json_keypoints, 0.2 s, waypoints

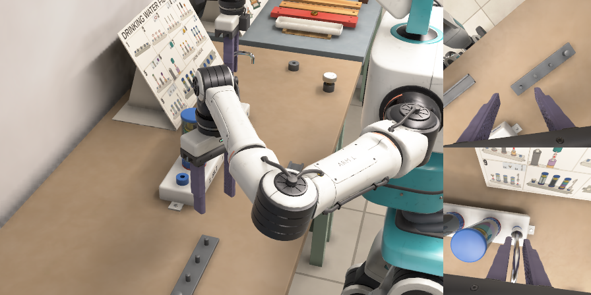R 526 -228 1012, 0 0 -100, 1 -100 0, 23. L 391 283 998, 0 0 -100, 48 87 0, 69. Base. Camera 51 1238 1807, 27 -78 -56, -95 -32 0
{"right": {"points": [526.0, -228.3, 1131.6, 526.2, -207.0, 1011.7, 526.5, -249.5, 1011.6]}, "left": {"points": [391.1, 282.9, 1118.4, 412.2, 321.6, 998.4, 369.4, 244.2, 998.5]}, "base": [0.0, 0.0, 0.000]}

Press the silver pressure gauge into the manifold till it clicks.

{"right": {"points": [525.9, -228.3, 1162.6, 526.1, -207.0, 1042.7, 526.5, -249.5, 1042.6]}, "left": {"points": [390.9, 283.1, 1118.4, 412.1, 321.7, 998.3, 369.2, 244.3, 998.5]}, "base": [0.1, 0.0, 0.000]}
